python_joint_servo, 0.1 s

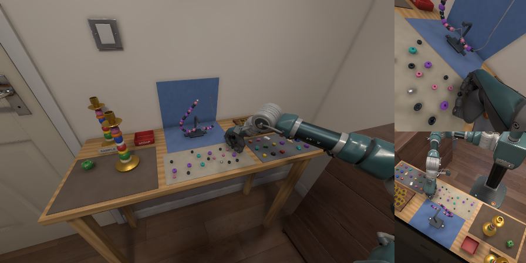R joints 103 77 -99 107 -100 58 -158, 543 -322 -4, -1 -1 -100, 98 19 -1, 11, tips 17 29 106, 18 65 108, 6 44 74, -10 41 66, -21 39 60. Torso joints 443. Base. Head -18 33. Camera 137 -31 401, 79 -25 -55, -30 -95 0
arm.servo_j([1.797, 1.341, -1.728, 1.859, -1.737, 1.018, -2.765])
arm.gripper.move(0.011)
arm.move_thumb(0.017, 0.029, 0.106)
arm.move_index(0.018, 0.065, 0.108)
arm.move_middle(0.006, 0.044, 0.074)
arm.move_ring(-0.010, 0.041, 0.066)
arm.move_little(-0.021, 0.039, 0.060)
torso.move(0.443)
base.move(0.000, 0.000, 0.000)
head.move(-0.308, 0.583)

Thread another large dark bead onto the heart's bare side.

arm.servo_j([1.795, 1.342, -1.729, 1.859, -1.738, 1.017, -2.766])
arm.gripper.move(0.008)
arm.move_thumb(0.017, 0.032, 0.106)
arm.move_index(0.018, 0.062, 0.108)
arm.move_little(-0.021, 0.040, 0.059)
